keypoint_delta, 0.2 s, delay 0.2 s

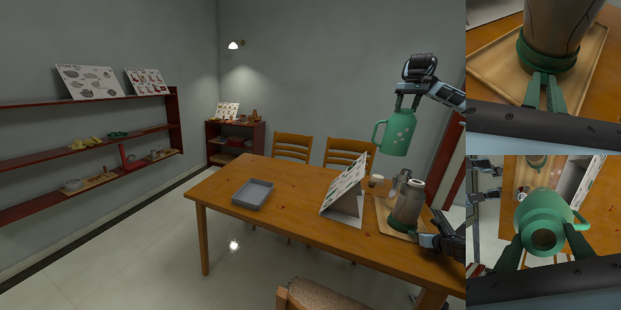R 822 132 942, -1 100 -1, -100 -1 2, 64. L 801 639 682, 7 47 88, 100 0 -8, 11. Base. Camera 1413, 0 36 93, 100 1 0

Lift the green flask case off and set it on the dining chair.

R508504606479500489522500510 L500500501489500500511500498 B500500500
